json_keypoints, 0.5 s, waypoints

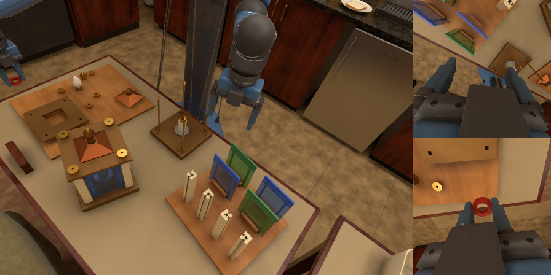R 572 -440 126, 0 0 -100, 95 -31 0, 36. L 557 311 301, 0 0 -100, 0 -100 0, 94. Base. Camera 1026 358 765, -62 -13 -77, -36 93 13
{"right": {"points": [571.6, -439.6, 246.1, 545.2, -430.9, 126.1, 598.1, -448.3, 126.1]}, "left": {"points": [556.7, 311.3, 421.3, 556.6, 254.4, 301.3, 556.5, 368.4, 301.3]}, "base": [0.0, 0.0, 0.000]}

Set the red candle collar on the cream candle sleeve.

{"right": {"points": [530.7, -263.9, 293.6, 509.4, -256.1, 173.6, 552.6, -271.2, 173.6]}, "left": {"points": [556.4, 311.7, 421.6, 556.3, 254.7, 301.6, 556.3, 368.7, 301.6]}, "base": [-0.1, 0.1, 0.000]}
